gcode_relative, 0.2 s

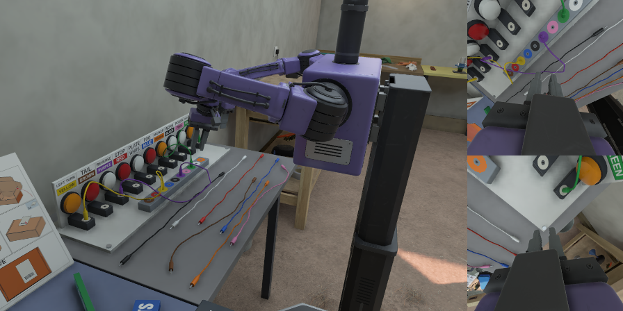R 557 -365 139, 16 -7 -99, 80 -58 17, 18. L 482 6 186, 24 2 -97, -79 -58 -21, 18. Base. Camera -29 1000 634, 33 -86 -40, -93 -37 4

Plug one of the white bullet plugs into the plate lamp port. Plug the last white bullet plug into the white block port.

T1 G91 G1 X-22.1 Y8.4 Z-0.4 A-6.3 B3.6 C2.7 S18.4
T2 G91 G1 X-10.5 Y32.5 Z3.5 A6.7 B3.3 C-2.8 S18.0
